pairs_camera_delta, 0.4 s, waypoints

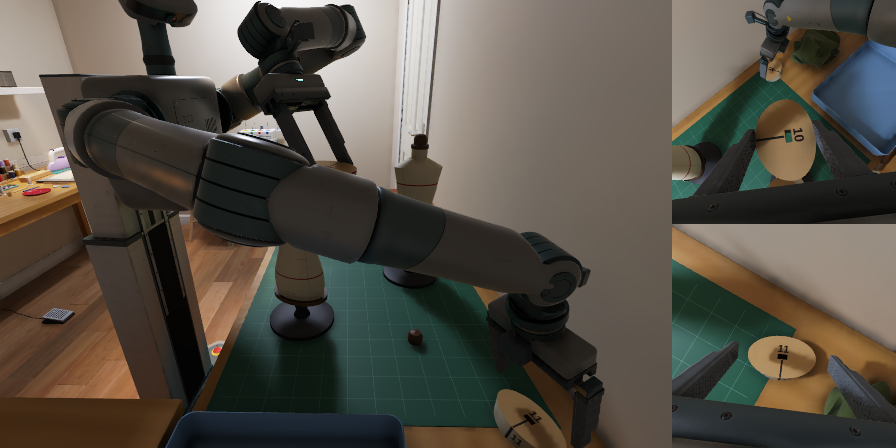R 313 269 514, 29 84 46, 34 37 -87, 128. L -10 -99 575, 44 90 3, -61 32 -73, 80. Base. Camera 528, -2 -92 -40

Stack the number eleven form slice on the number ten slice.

R: position x=+0 y=+0 z=+0 rotation rx=-0.1 ry=+0.0 rz=+0.0 | L: position x=-63 y=-63 z=+51 rotation rx=-1.0 ry=-13.2 rz=-6.9 grip=-10 | base forward=+0 left=+0 turn_left=+0.0
